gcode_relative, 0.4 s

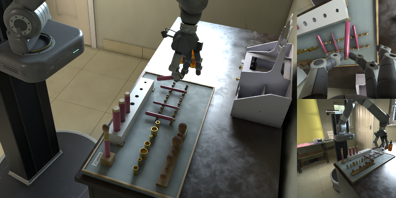R 507 272 124, 1 -19 -98, 13 97 -18, 9, tips 0 -17 175, 30 95 176, 0 15 177, -30 95 177. Base. Camera 893 -697 865, -36 68 -64, 87 49 3

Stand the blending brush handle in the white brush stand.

G91 G1 X-35.5 Y-58.6 Z35.8 A-5.8 B-22.0 C-10.1 S0.0
M100 (index) 0.0 -1.3 0.8
